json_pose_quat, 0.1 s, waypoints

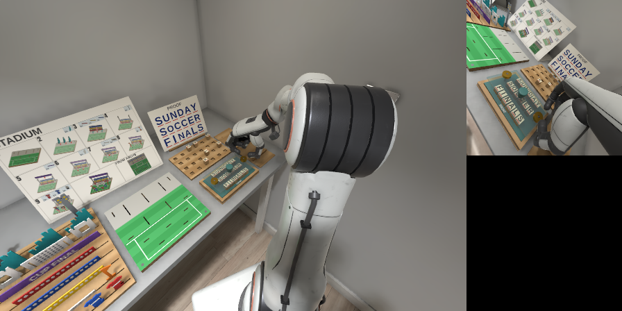R 542 -142 64, -1 0 -100, 71 71 0, 15, tips 24 41 154, 25 92 156, 9 62 105, -14 57 94, -30 56 84. Camera 16 124 637, 66 -27 -70, -38 -92 0
{"arm": {"position": [0.542, -0.142, 0.064], "rotation": [0.003, -0.382, -0.924, -0.001], "gripper": 0.015, "thumb": [0.024, 0.041, 0.154], "index": [0.025, 0.092, 0.156], "middle": [0.009, 0.062, 0.105], "ring": [-0.014, 0.057, 0.094], "little": [-0.030, 0.056, 0.084]}}

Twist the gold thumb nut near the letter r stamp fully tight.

{"arm": {"position": [0.541, -0.140, 0.058], "rotation": [0.004, -0.343, -0.939, -0.001], "gripper": 0.014, "thumb": [0.023, 0.041, 0.154], "index": [0.024, 0.091, 0.155], "middle": [0.009, 0.062, 0.106]}}
